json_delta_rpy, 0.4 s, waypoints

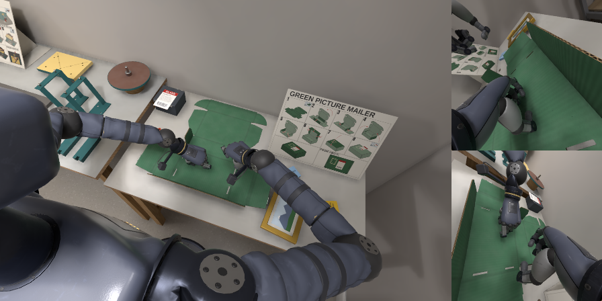R 487 -145 132, 12 5 -99, 54 83 10, 22, tips 17 21 106, 17 72 107, 6 44 74, -10 40 66, -21 39 59. L 489 -4 0, 15 -7 -99, -3 100 -8, 22, tips 17 -21 105, 17 -73 108, 6 -44 74, -10 -40 66, -21 -39 60. Base. Camera 81 -221 885, 51 13 -85, 32 -95 4

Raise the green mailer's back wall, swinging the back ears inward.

{"right": {"position": {"x": 42.0, "y": -10.2, "z": 6.8}, "rotation": {"roll": -4.8, "pitch": 2.0, "yaw": 16.3}, "thumb": {"thumb_x": -0.1, "thumb_y": 0.4, "thumb_z": 0.5}, "index": {"index_x": -0.4, "index_y": 0.0, "index_z": -0.1}, "middle": {"middle_x": 0.0, "middle_y": 0.1, "middle_z": 0.7}, "ring": {"ring_x": 0.0, "ring_y": 0.6, "ring_z": 0.1}, "little": {"little_x": 0.3, "little_y": 0.0, "little_z": 0.3}}, "left": {"position": {"x": -10.0, "y": 1.3, "z": -21.2}, "rotation": {"roll": -1.2, "pitch": 0.7, "yaw": -0.2}, "grip": 0.29, "thumb": {"thumb_x": 9.2, "thumb_y": 5.8, "thumb_z": 6.9}, "index": {"index_x": -0.1, "index_y": -0.1, "index_z": 0.0}, "middle": {"middle_x": 0.0, "middle_y": -0.1, "middle_z": -0.2}, "ring": {"ring_x": 0.0, "ring_y": -0.1, "ring_z": -0.3}, "little": {"little_x": 0.1, "little_y": 0.0, "little_z": 0.1}}}
